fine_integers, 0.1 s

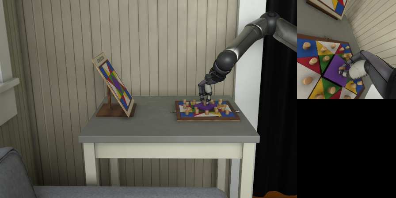R 498 -159 43, 0 0 -100, 73 -68 0, 4, tips 13 27 104, 13 48 105, 6 38 53, -9 36 47. Base. Camera 363 1117 406, 27 -93 -27, -96 -27 -2
49789,-15874,4274,-28814,-12463,3,365,1277,2657,10430,1341,4756,10523,573,3809,5284,-900,3557,4724,0,0,0

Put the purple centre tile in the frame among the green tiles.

49920,-15907,3697,-28857,-12330,4,3,1354,3416,10169,1444,3968,10241,570,3752,5338,-902,3560,4716,-3,3,0
